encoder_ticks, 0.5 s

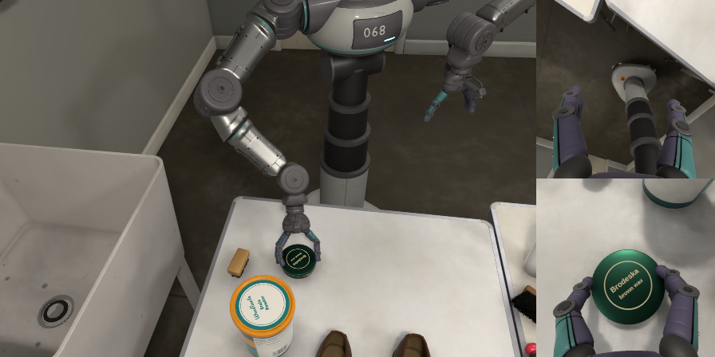R joints 66 53 69 92 20 43 3, 395 -277 27, 59 -13 -80, -17 -98 4, 67, tips 0 -39 97, 8 36 98, -8 43 96. L joints 119 32 59 122 105 66 -10, 276 97 220, 0 0 -100, 0 -100 0, 83, tips 0 50 96, 8 -49 97, -8 -49 97. Torso joints 322. Camera 868 -416 766, -69 13 -71, 27 96 -8
2797,2656,2832,3093,2271,2541,2085,67,0,-39,97,8,36,98,-8,43,96,3402,2417,2721,3434,3237,2799,1929,83,0,50,96,8,-49,97,-8,-49,97,322

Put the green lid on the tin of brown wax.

2806,2651,2825,3084,2303,2533,2065,70,0,-40,97,8,37,97,-8,44,96,3402,2417,2721,3434,3237,2799,1929,83,0,50,96,8,-49,97,-8,-49,97,322
